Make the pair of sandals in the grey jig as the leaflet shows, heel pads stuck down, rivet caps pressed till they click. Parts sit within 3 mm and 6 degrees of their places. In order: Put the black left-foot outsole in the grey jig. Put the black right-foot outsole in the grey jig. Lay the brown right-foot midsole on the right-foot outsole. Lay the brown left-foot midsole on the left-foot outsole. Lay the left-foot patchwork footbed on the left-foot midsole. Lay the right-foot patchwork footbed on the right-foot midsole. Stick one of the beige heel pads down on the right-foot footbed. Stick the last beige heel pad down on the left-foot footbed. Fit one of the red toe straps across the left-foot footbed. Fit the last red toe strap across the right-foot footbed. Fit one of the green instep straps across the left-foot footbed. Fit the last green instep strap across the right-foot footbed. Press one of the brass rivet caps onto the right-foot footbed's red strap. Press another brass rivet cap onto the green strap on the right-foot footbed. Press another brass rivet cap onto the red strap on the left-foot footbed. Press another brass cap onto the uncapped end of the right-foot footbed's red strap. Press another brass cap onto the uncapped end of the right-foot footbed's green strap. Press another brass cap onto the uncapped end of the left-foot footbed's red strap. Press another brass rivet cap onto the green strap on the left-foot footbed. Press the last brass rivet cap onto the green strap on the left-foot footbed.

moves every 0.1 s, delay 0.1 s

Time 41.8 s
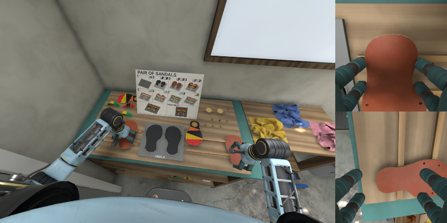C553 R586654294501599517511483598073t519455631i519545631m481545631r481455631e577616210 L445662321499600501401499513058t518536631i519462631m481459631r481541631e407610255 E506553

L572497493500501499500
L572498493
L572498493500501499500
L571499493
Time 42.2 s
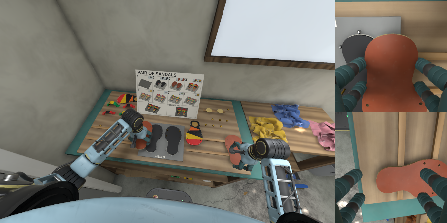C553 R586654294501599517511483598073t519455631i519545631m481545631r481455631e577616210 L468661319499600500401499514058t518536631i519462631m481459631r481541631e420614260 E506553

L571499493500502499500
L571500493e551505514
L570500493e552502512
L565501494
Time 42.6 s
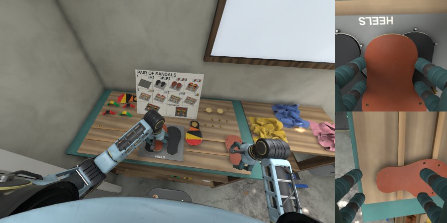C553 R586654294501599517511483598073t519455631i519545631m481545631r481455631e577616210 L491662317500600500401500515058t518536631i519462631m481459631r481541631e435616265 E506553

L557502494501501500500
L541504496
L526507497
L512506498
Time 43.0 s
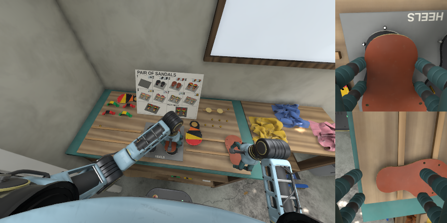C553 R586654294501599517511483598073t519455631i519545631m481545631r481455631e576615210 L506663316499600500401499516058t518536631i519462631m481459631r481541631e447615268 E506553

hold
hold
hold
hold
hold
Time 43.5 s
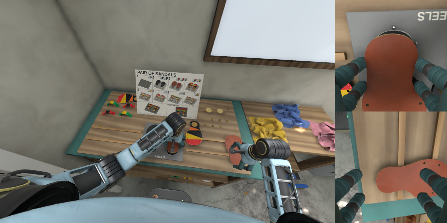C553 R586654294500599517511483598073t519455631i519545631m481545631r481455631e576616210 L507664316499600500401499516058t518536631i519462631m481459631r481541631e448615268 E506553

hold
hold
L498500499
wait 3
L497503500501500499500
L496507500502500498500
L496509500
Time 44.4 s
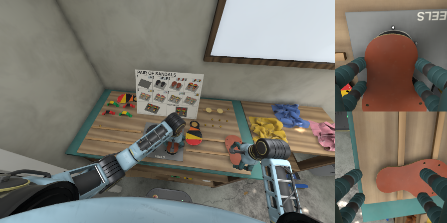C553 R586654294500599517511483598073t519455631i519545631m481545631r481455631e576616210 L507665316500600501401500516058t518536631i519462631m481459631r481541631e447615268 E506553

L498510499
L499510499
L499511499
L499510500
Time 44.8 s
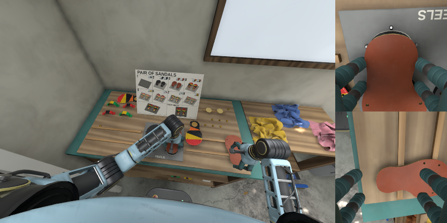C553 R586654294501599517511483598073t519455631i519545631m481545631r481455631e576616210 L506668316501600502401501516058t518536631i519462631m481459631r481541631e446616267 E506553

L499509500
L499506499
L499503499
hold
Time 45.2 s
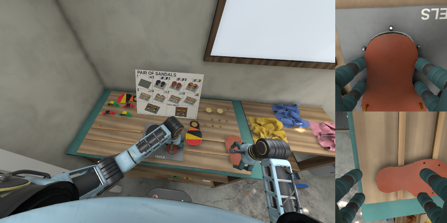C553 R586654294501599517511483598073t519455631i519545631m481545631r481455631e576616210 L506671316501600502401501516058t518536631i519462631m481459631r481541631e446616267 E506553

hold
R500498500500495500500t500497500i500503500m500503500r500497500 Lt500490499i500516498m500516499r500485499
R501497501499489500500 Lt500497500i500505500m500505500r500495500
R504496504498480499500 Lt500501500i500499500m500499500r500501500
R507496506497472499500 Lt500503500i500497500m500497500r500503500
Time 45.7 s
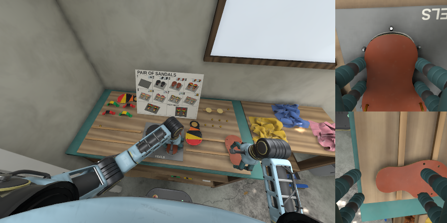C553 R586653294499599516504484599078t519453631i519547631m481547631r481453631e579615211 L506671316501600502401501516060t518537631i519461631m481458631r481541631e446616267 E506553

R509497509496464499500 Lt500505500i500495500m500495500r500505500
R511498510496459499500 Lt500510500i500493500m500493500r500507500
R512500511496456498500 L499496499t500510500m500495500r500505500
R512501511496455497500e532486521 L499490499t500508500i500497500m500501500r500501500
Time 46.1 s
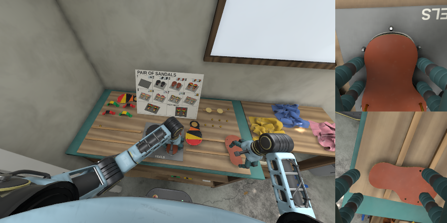C553 R589653297496599511466488593079t519452631i519547631m481548631r481452631e590612216 L506671316501600502401501516073t518544631i519456631m481452631r481547631e446616267 E506553

R510505509496454497500e528486520 L497480499500499500500t500502500
R509508507496454497500 L494471499500497500500t500498500
R507512506497454496500 L482463498500490499500r500499500
R505514504498455496500 L468458497499482498500
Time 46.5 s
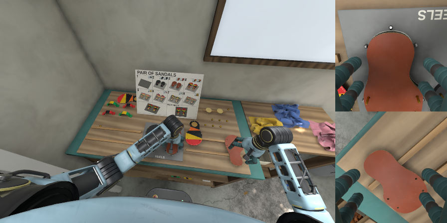C553 R593655300495600504424494565079t519452631i519547631m481548631r481452631e598607222 L505665316501600502401501514078t518548631i519454631m481454631r481547631e444616266 E506553

R502514502499459496500 L452462496499473497500
R500513500499464496500 L440469495499465496500
R499512500500473497500 L432478495500460496500e470508466
R499511499500481498500 L427485495500458496500e471506461
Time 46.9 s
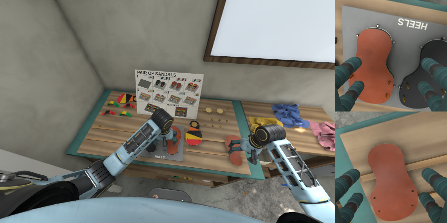C553 R594660301499600500403499526079t519452631i519547631m481548631r481452631e603604225 L491653315505600503401505484077t518547631i519454631m481454631r481547631e435618259 E506553

R500508499 L425491494501456497500
L425495494501456497500
L425498494502455497500
L424500494502455497500
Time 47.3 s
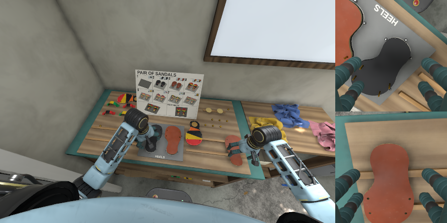C553 R594662301500600500401500514079t519452631i519547631m481548631r481452631e604603225 L468650314508599507420510441077t518547631i519454631m481454631r481547631e427619245 E506553

L424501494503455498500
L425502494503456498500e497497462
L431503494503459499500
L438503494503463500500
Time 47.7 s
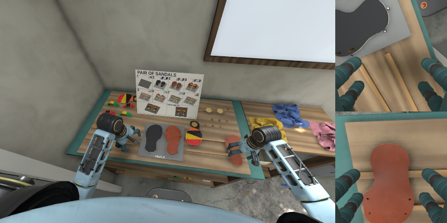C553 R594662301500600500401500514079t519452631i519547631m481548631r481452631e604603225 L446650313508599513457515411077t518547631i519454631m481454631r481547631e425618233 E506553

L452504495502471500500
L465504496502479501500
L479504497
L489502498501494501500
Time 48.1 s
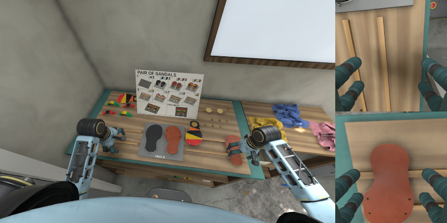C553 R594662301500600500401500514079t519452631i519547631m481548631r481452631e604603225 L431652312504598517486517403077t518547631i519454631m481454631r481547631e426618229 E506553

hold
hold
hold
hold
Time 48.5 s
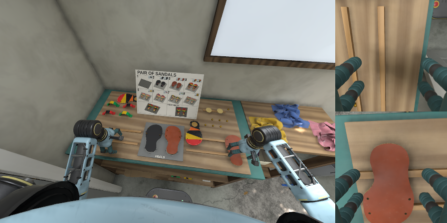C553 R594662301500600500401500514079t519452631i519547631m481548631r481452631e604603225 L429652312502598518489518402077t518547631i519454631m481454631r481547631e426618228 E506553

hold
hold
L500500498
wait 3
R499505499500499500500
R499511500
R500518500
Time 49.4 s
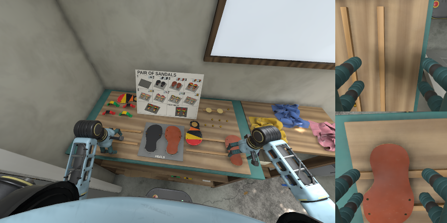C553 R594664301500600500401500513079t519452631i519547631m481548631r481452631e604603226 L429652312502598518489518402077t518547631i519454631m481454631r481547631e426618228 E506553

R500522500500499499500
R500521500
R500517499
R499512499500500500500
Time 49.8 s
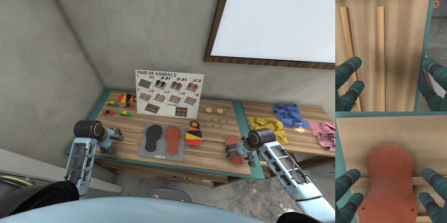C553 R594670302501600500401501512079t519452631i519547631m481548631r481452631e602605226 L429652312502598518489518402077t518547631i519454631m481454631r481547631e426618228 E506553

R499509499
hold
hold
hold
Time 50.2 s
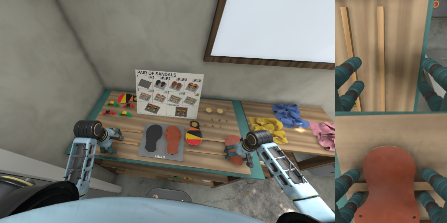C553 R594673302500600500401500513079t519452631i519547631m481548631r481452631e602605227 L429652312502598518489518402077t518547631i519454631m481454631r481547631e426618228 E506553

R500500499
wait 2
Rt500505500i500496500m500495500r500505500
hold
Rt500505500i500496500m500495500r500505500
Rt500505500i500496500m500495500r500505500
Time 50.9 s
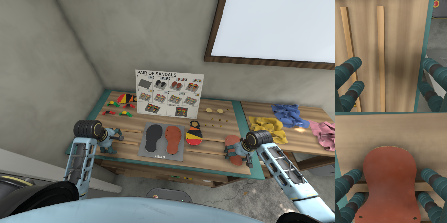C553 R594673302500600500401500513073t519456631i519545631m481545631r481455631e602605227 L429652312502598518489518402077t518547631i519454631m481454631r481547631e426618228 E506553

Rt500505500i500496500m500495500r500505500
Rt500505500i500496500m500495500r500501500
Rt500505500i500496500m500501500r500499500
Rt500499500i500495500r500499500
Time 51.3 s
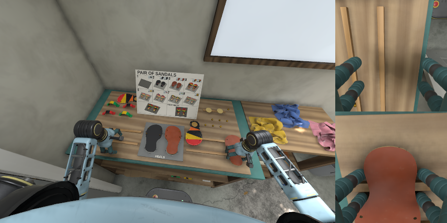C553 R594673302500600500401500513064t519461631i519541631m481542631r481458631e602605227 L429652312502598518489518402077t518547631i519454631m481454631r481547631e426618228 E506553

Rt500499500
Rt500504500i500495500m500493500r500506500
Rt500511499i500489499m500485499r500514499
Rt500516498i500481497m500478498r500522498
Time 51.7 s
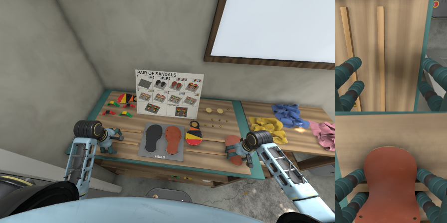C553 R594673302500600500401500513061t519462631i519539631m481542631r481458631e602605227 L429652312502598518489518402077t518547631i519454631m481454631r481547631e426618228 E506553

R499498499i500479496m500478497
R499495499
R500491499
R500487499i500480497
